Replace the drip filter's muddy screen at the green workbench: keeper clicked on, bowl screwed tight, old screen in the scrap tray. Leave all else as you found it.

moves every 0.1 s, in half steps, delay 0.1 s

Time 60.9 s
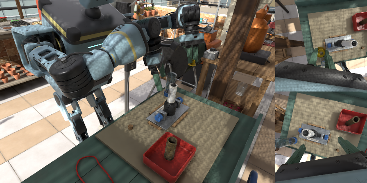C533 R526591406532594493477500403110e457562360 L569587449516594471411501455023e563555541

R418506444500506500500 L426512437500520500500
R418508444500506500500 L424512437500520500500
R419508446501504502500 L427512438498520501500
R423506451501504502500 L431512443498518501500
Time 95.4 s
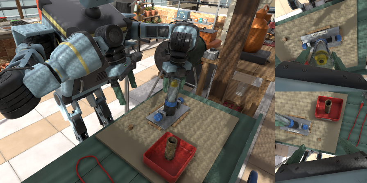C533 R496594386531595491471500404110e425566342 L544608419501600501594499533076e563560493

L502496499
L502478499
L500456500
L498432501
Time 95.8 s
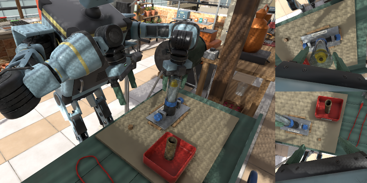C533 R496594386531595491471500404110e425566342 L544604419501600501595499531078e562559493

L500416504499500498532
L504420520496500495500
L509434540490500491500
L516454561484500488500e515474583
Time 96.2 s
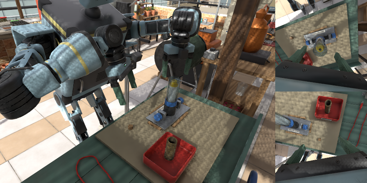C533 R496594386531595491471500404110e425566342 L545586423504600497595497531108e562550497

L519470577479500483500e518488604
L519480583477500482500e514502612
L518484580479500483500
L514484562484500488500
